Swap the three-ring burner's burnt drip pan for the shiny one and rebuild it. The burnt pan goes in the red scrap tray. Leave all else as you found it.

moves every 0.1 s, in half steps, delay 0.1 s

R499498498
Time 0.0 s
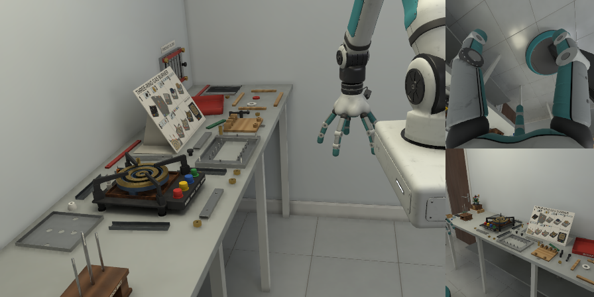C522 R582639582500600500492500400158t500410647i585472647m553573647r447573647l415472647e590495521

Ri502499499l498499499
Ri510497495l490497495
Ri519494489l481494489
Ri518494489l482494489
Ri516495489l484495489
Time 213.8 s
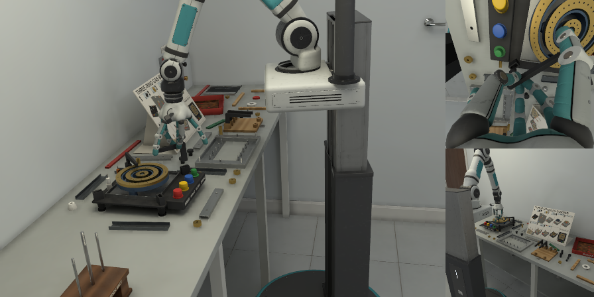C522 R448650626496600498451500587005t500491646i589471645m506509646r494509646l411471646e497498632

hold
R503496501
hold
Rt499518488m492487491
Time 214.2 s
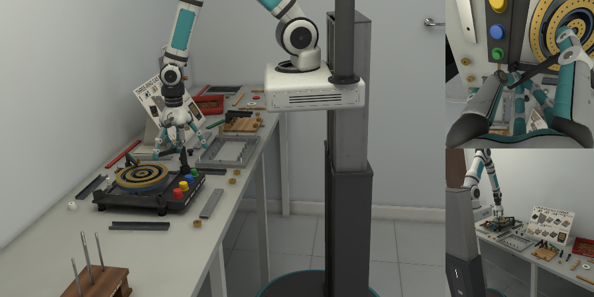C522 R448652627496600498451500587005t500491646i589471645m506509646r494509646l411471646e497498632

hold
R502498503
R501498506
hold
R502498503
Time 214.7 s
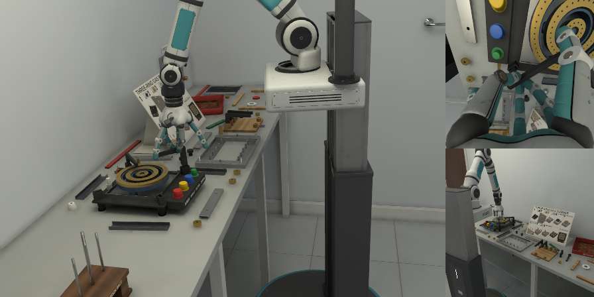C522 R448652627496600498451500587005t500491646i589471645m507509646r494509646l411471646e497498632

hold
hold
R503500501
R501504502
R501506502
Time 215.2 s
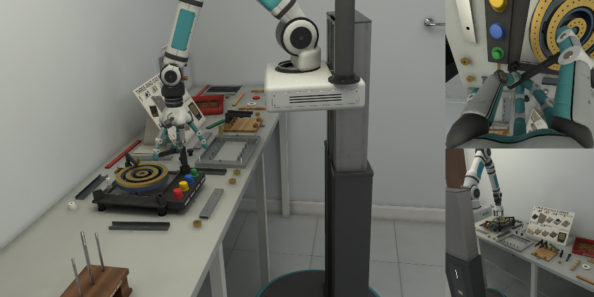C522 R448653627496600498451500587005t500491646i589471645m507509646r494509646l411471646e496499632

R501508502
R501508502
R502508503
R504508502
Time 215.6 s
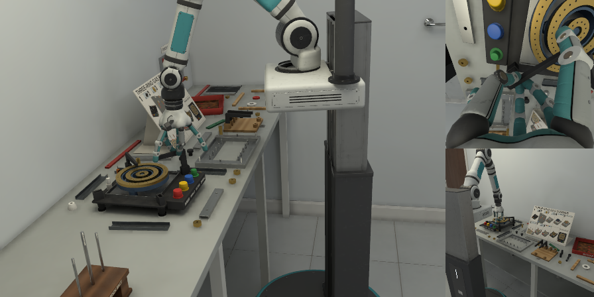C522 R448655627496600498451500587005t500491646i589471645m507509646r494509646l411471646e495500632

R503510501
R501510502
R502508503
R504508502
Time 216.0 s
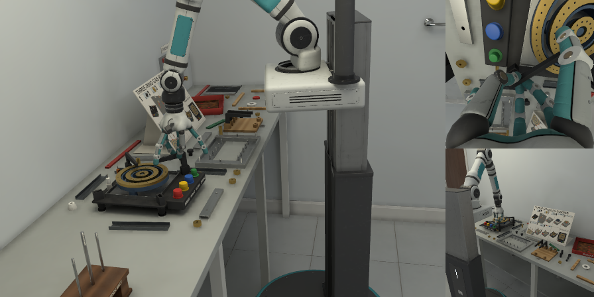C522 R448658627496600498451500587005t500491646i589471645m507509646r494509646l411471646e492502632

R503508501
R501508502
R501508502
R501506502
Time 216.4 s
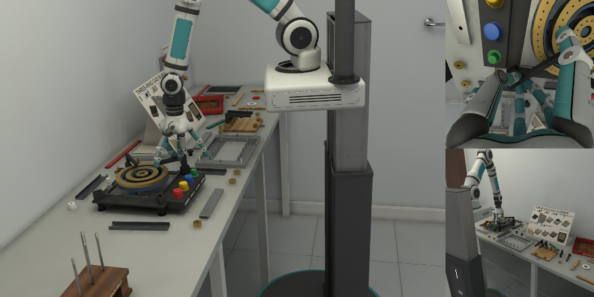C522 R448660627496600498451500587005t500491646i589471645m507509646r494509646l411471646e491503632

Rt499518488m492486490r509483488
R504500502
hold
hold
R504502502502500499500t500509495m496493496r504491495
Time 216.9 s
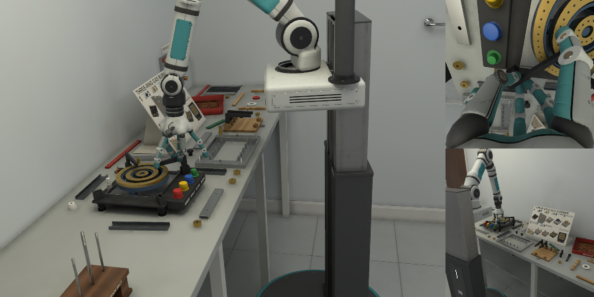C522 R448660627496600498451500587005t500491646i589471645m507509646r494509646l411471646e490504632

R504504502t500501500m499500500r500499500
R503504501500500500500t500499500m500501500r500501500
R504500502m501501500r499501500
R504488502t500499499
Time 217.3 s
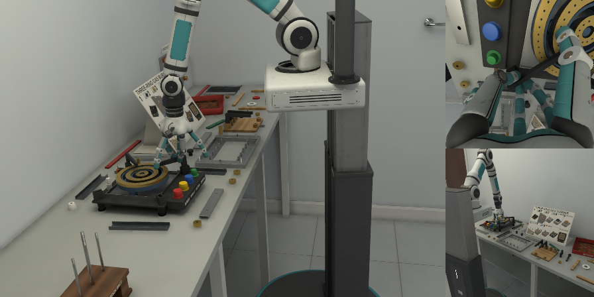C522 R448660627496600498451500587009t500489647i589471645m508511647r493510647l411471646e490504632

R504470502m501501499r499500499
R505452509t500495499i502500499m503504499r497503499l498500499
R509444518500502500500t500494500i511496494m503505500r496505500l488496493
R516456537500506500500t500495500i516495491m502503501r497504500l482494489
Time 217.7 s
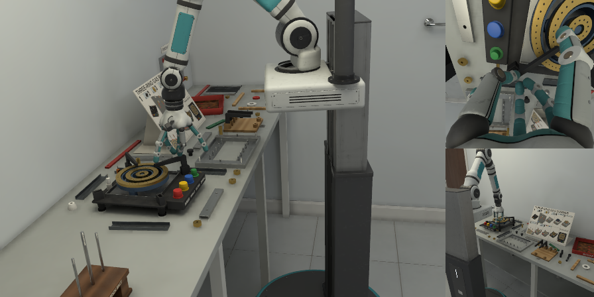C522 R448653628496600498452500587013t500486646i590471644m509512645r492511646l410471645e494500632

R521474557500510500500l482494488
R531490584499514498500i512496491
R539498605501516497500i509497492l494498495
R544502616502518499500
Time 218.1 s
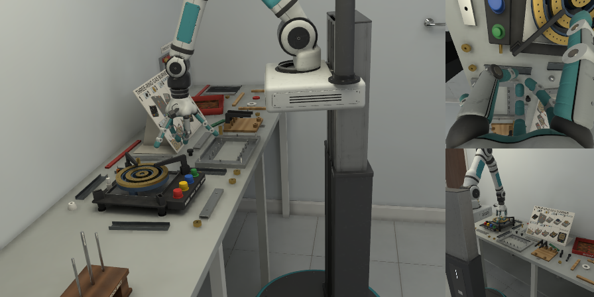C522 R455649645497600498461501592020t500483646i608465633m511515647r490514646l392465634e502495642

R544502616502518499500i505498496l496499497
R545502618502518499500l496499496
R545502618502518499500l497499497
R545502618502518499500l497499497
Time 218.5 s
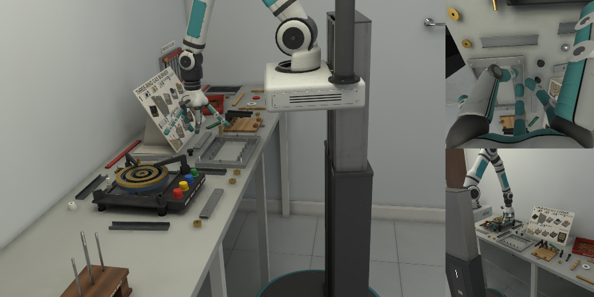C522 R464649670497600498473501596020t500483646i613463629m511514647r489515646l390464632e506494655

R545504618502520499500l496499496
R545504618503520498500l497499497
R544502616503518498500l497499497
R544502616502518499500
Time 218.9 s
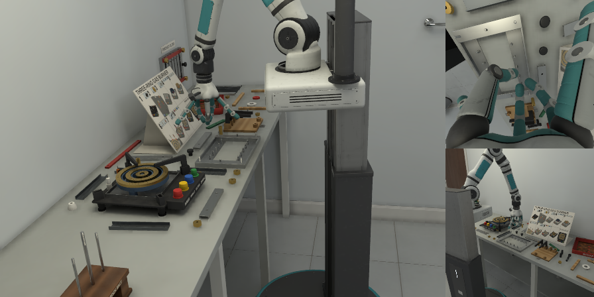C522 R473650695498600499487500599020t500483646i613463629m511514647r489515646l389464631e510496669

R545502618502518499500
R545502618502518499500
R544502616501518497500
R544502616502520496500
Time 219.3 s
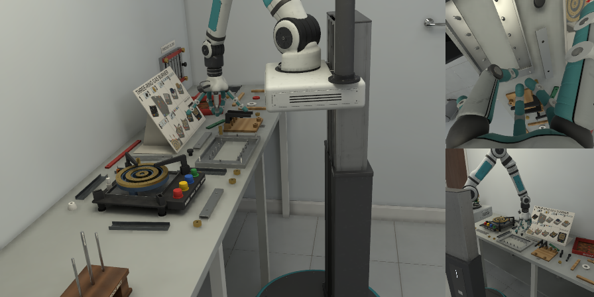C522 R483651721498600499501501600020t500483646i613463629m511514647r489515646l388464630e516500681

R544502616503520498500
R543502615502518499500
R543502612502518499500
R543502607502518499500
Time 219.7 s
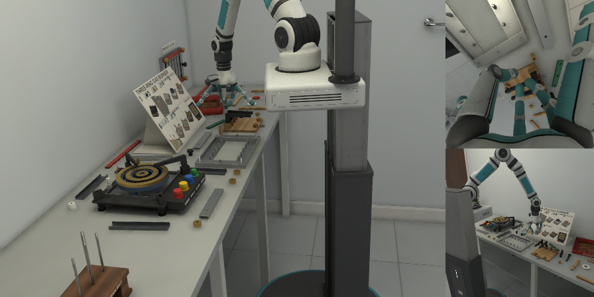C522 R491652743499600499513501599020t500483646i613463629m511514647r489515646l388464630e520505690

R539504598502516499500
R530516575502512499500
R519530549502508499500
R510534524
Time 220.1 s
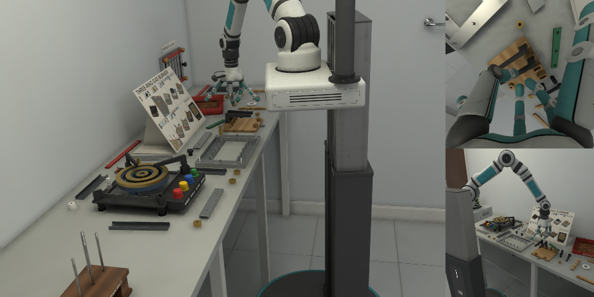C522 R498655762500600500524500597020t500483646i613463629m511514647r489515646l388464630e524513701

R504530510502502499500
R502518499
R501504497
hold
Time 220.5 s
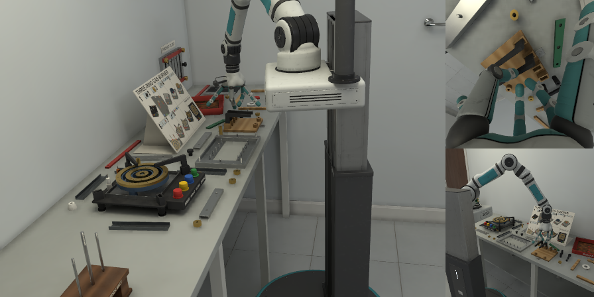C522 R499660765500600500525500597020t500483646i613463629m511514647r489515646l388464630e523518705

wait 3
R500498496
R501498494
R501498494
hold
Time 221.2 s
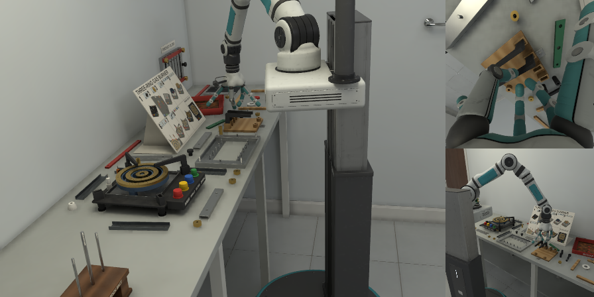C522 R499660764500600500525500597020t500483646i613463629m511514647r489515646l388464630e523518705

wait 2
R502506499
R502514499
R502522499
R502524499500498500500
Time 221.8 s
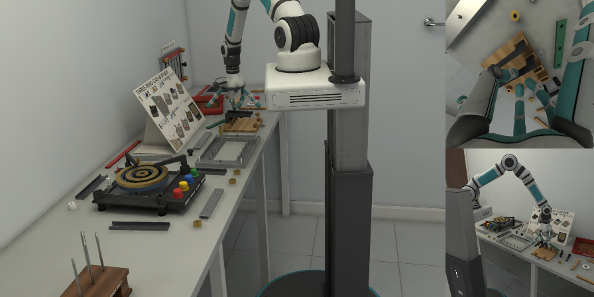C522 R499662764500600500525500597020t500483646i613463629m511514647r489515646l388464630e523519705

R502522499
R501518497
R501508497
hold
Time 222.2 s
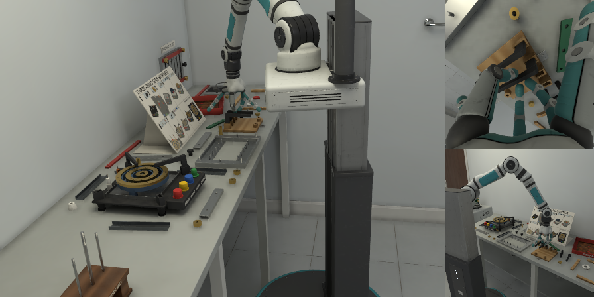C522 R499667764501600500525500597020t500483646i613463629m511514647r489515646l388464630e522523708

hold
Rt500503500m498497500r502498500l499499499
Rt500504500m497496500r502497500
Rt500504500m497496500r502497500
Rt500504500m497496500r503496500l499500499
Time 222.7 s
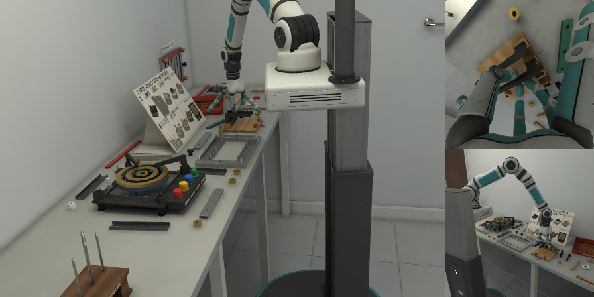C522 R499667764501600500525500597016t500485646i613463629m509513647r490513646l388463630e522523708

Rt500504500m497496500r503496500
Rt500504500m497495500r503496500
Rt500499500m499499499r503496500
Rt500501499m498498498r501499499
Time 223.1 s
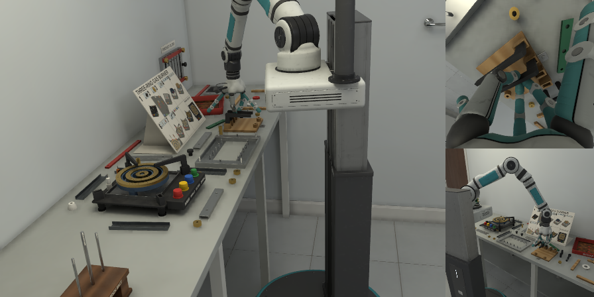C522 R499667764501600500525500597008t500488647i613463629m507510648r493510647l389464631e522523707

Rt500509495i499501501m494493495r504494496l500500499
Rt500516490i496502504m491488491r508489491l502501502
Rt500520487i494502505m488484488r511486488l505502504
Rt500518488i494502505l506502505
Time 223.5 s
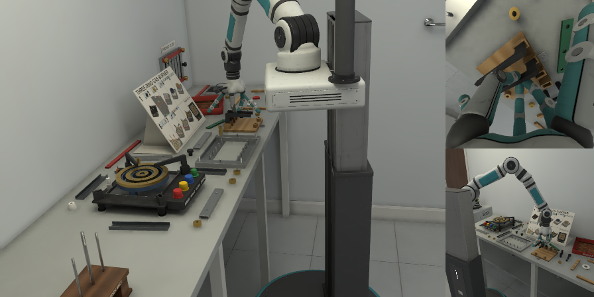C522 R499667764501600500525500597005t500489646i611464631m506508647r494508646l392465633e522523708

R503488498i494502505r510487489l506502505
R503474498i494502505r510487490l506502505
R502458499i494502505
R501444497i494502504
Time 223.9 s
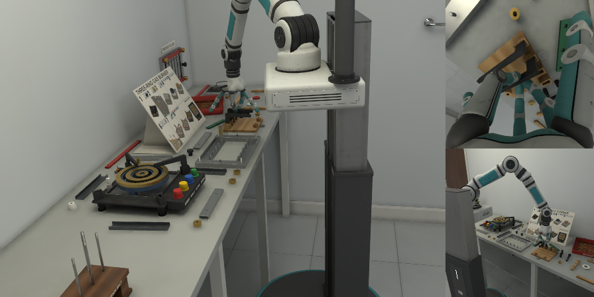C522 R499663764500600500525500597005t500490646i603467638m506508646r494508646l399467639e523520706

R501440497
R502446499
R502464499i496501502
Ri495502503
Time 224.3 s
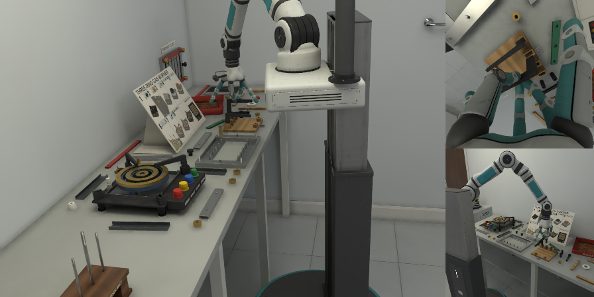C522 R499653764500600500525500597005t500490646i599468640m506508647r494508646l400468640e524514702

R501496497
Ri495501503
hold
R501488497
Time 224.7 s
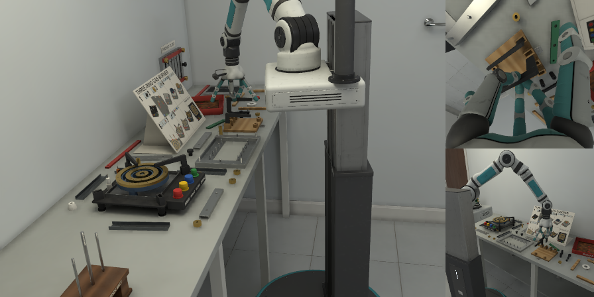C522 R499652764501600500525500597005t500490646i593470644m506508647r494508646l400468640e525513701

R500474496
R493460485
R483452468500496500500
R468458445500492500500
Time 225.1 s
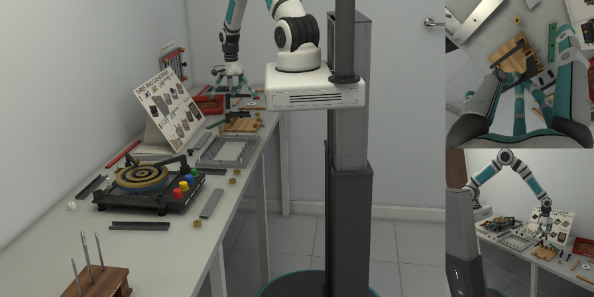C522 R497645761501600500523500597005t500490646i592470645m506508647r494508646l400468640e525508697

R451474420500490500500
R439486401498488501500
R434490393498486501500
R434492390500486500500
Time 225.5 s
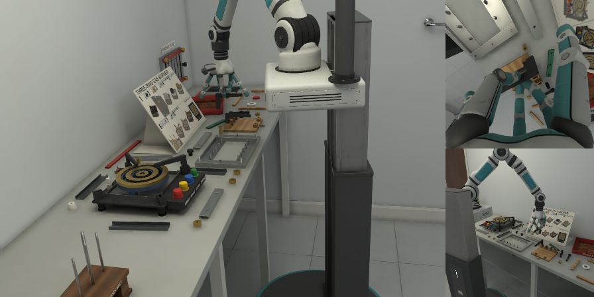C522 R485642742500600500515500599005t500490646i592470645m506508647r494508646l400468640e520501686

R433492388500486500500
R433490388498486501500
R433490391498486501500
R433490391500486500500
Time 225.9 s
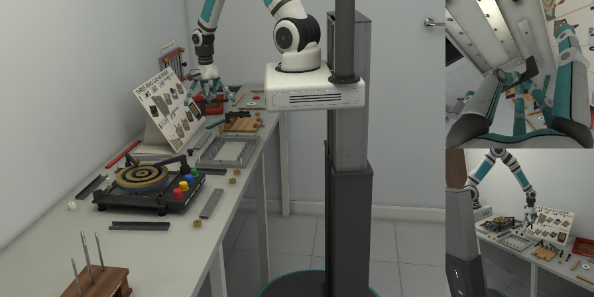C522 R472640721501600500506500600005t500490646i592470645m506508647r494508646l400468640e515498677

R432490389500486500500
R433490388498486501500
R434492390497486499500
R433490391497486499500
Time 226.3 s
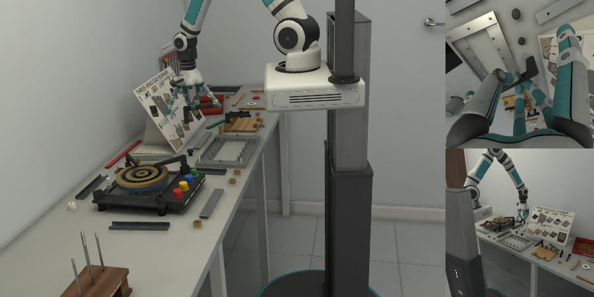C522 R456639697501600501495499600004t500490646i592470645m506508647r494508646l400468640e509495665

R431490392498486501500
R433490391498486501500
R433490391498486501500
R433492391498486501500
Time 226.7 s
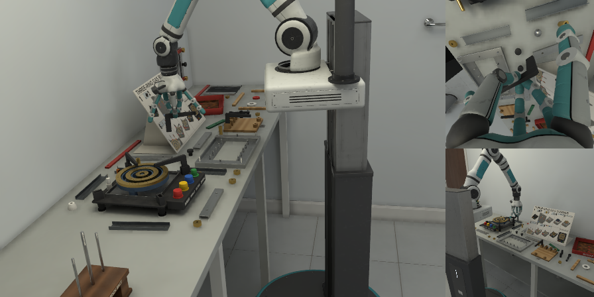C522 R440637670502600501483500599004t500490646i592470645m506508647r494508646l400468640e501496652

R431492392498486501500
R431490392498486501500
R432490394498486501500t500517489m488485487r511488490
R434490393500486500500
